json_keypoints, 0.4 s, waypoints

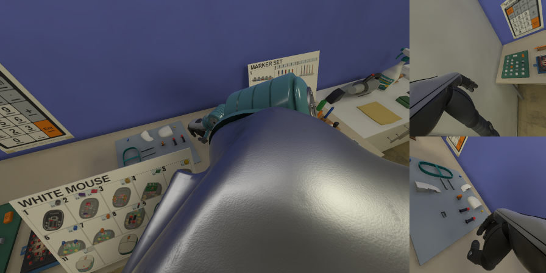R 261 -486 873, 0 0 -100, 93 -37 0, 6, tips 18 31 106, 18 62 108, 6 43 74. L 399 459 1240, 0 0 -100, -100 0 0, 96, tips 15 12 123, 21 -106 124, 4 -106 125. Base. Head -69 51. Camera 66 -71 1455, 23 -59 -78, -93 -36 0
{"right": {"points": [261.6, -487.0, 992.7, 248.9, -481.5, 872.8, 273.4, -491.4, 872.7], "thumb": [17.5, 31.5, 106.1], "index": [17.8, 62.4, 108.0], "middle": [6.4, 43.4, 74.2]}, "left": {"points": [399.6, 458.7, 1359.5, 341.4, 458.8, 1239.6, 457.4, 458.8, 1239.4], "thumb": [15.1, 12.0, 123.1], "index": [21.2, -105.7, 124.2], "middle": [4.1, -106.2, 125.3]}, "base": [0.0, 0.0, 0.000], "head": [-1.203, 0.892]}

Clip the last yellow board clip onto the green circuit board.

{"right": {"points": [415.4, -544.4, 977.4, 403.5, -538.9, 857.4, 427.7, -549.4, 857.4], "thumb": [17.6, 31.4, 106.2], "index": [18.5, 62.5, 108.0], "middle": [6.4, 43.5, 74.4]}, "left": {"points": [399.6, 459.0, 1359.5, 341.5, 459.0, 1239.6, 457.5, 459.1, 1239.5]}}
